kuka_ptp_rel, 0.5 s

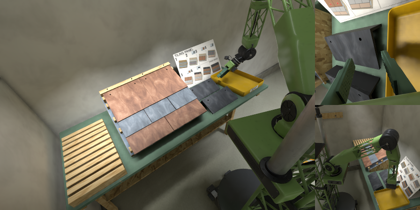R joints 16 51 126 81 43 -125, 704 -20 38, 13 67 -73, 53 -68 -52, 54. Torso joints 721. Camera -232 547 712, 76 -4 -65, -18 -97 -15

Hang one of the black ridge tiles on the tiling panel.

PTP_REL {A1 -4.01, A2 3.02, A3 -1.99, A4 5.07, A5 -0.33, A6 -1.46}
